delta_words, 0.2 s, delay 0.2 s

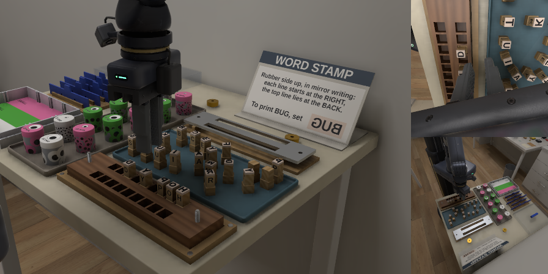R -77 260 558, -1 100 0, 42 1 91, 18. Base. Camera 333, 0 41 91, 100 -1 0

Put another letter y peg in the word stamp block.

R right 72 down 3 away 36 ccw 44 B500500500
